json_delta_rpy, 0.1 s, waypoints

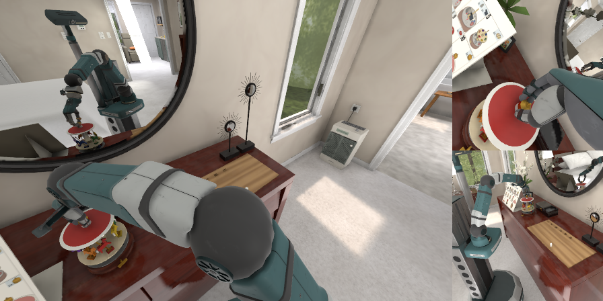R 292 604 209, -1 1 -100, 40 92 0, 19, tips 17 29 124, 24 61 125, 6 67 126. Base. Camera 26 174 675, 80 0 -60, 0 -100 0

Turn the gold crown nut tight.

{"arm": {"position": {"x": 1.6, "y": 0.1, "z": -0.3}, "rotation": {"roll": -3.2, "pitch": -6.8, "yaw": 10.9}, "grip": 0.24, "thumb": {"thumb_x": -3.8, "thumb_y": -2.9, "thumb_z": -0.5}, "index": {"index_x": -1.2, "index_y": 0.9, "index_z": -0.2}, "middle": {"middle_x": 0.0, "middle_y": 0.9, "middle_z": -1.1}}, "base": {"forward": 0.1, "left": 0.0, "turn_left": -0.1}}
